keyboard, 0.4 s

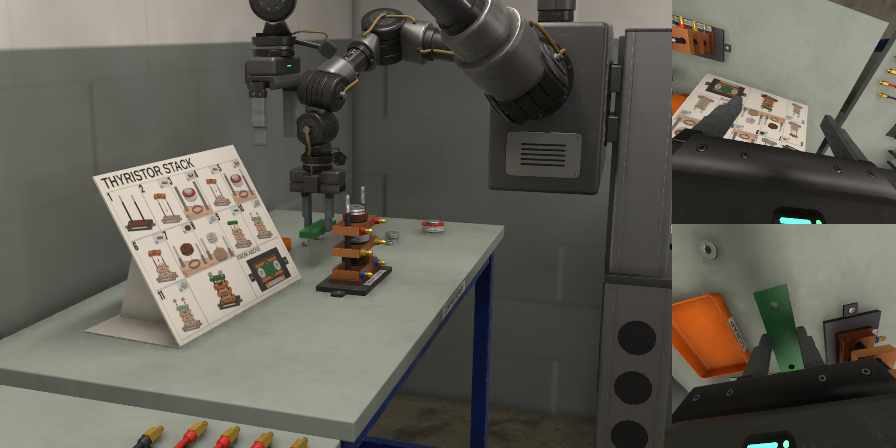R -39 405 1795, 0 100 0, 94 0 -35, 36. L -96 159 1366, 0 100 0, -32 0 -95, 110. Base. Camera 487, 0 22 98, 100 0 0

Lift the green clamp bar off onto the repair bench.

R> d1 f52 x10
